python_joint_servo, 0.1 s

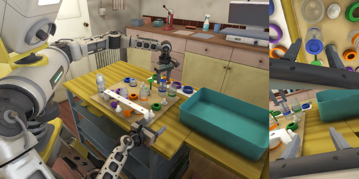R joints 27 26 -67 103 -27 -24 -116, 464 58 59, 71 68 -19, 69 -72 0, 72. L joints 91 45 -100 57 -84 82 -53, 559 378 111, 0 0 -100, -91 -41 0, 60. Torso joints 403. Base. Camera 337 -503 603, 4 85 -53, 100 -6 -2
right.servo_j([0.476, 0.462, -1.173, 1.800, -0.473, -0.413, -2.017])
right.gripper.move(0.072)
left.servo_j([1.586, 0.781, -1.750, 1.000, -1.473, 1.435, -0.933])
left.gripper.move(0.060)
torso.move(0.403)
base.move(0.000, 0.000, 0.000)

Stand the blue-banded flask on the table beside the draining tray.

left.servo_j([1.578, 0.781, -1.750, 0.999, -1.474, 1.427, -0.933])
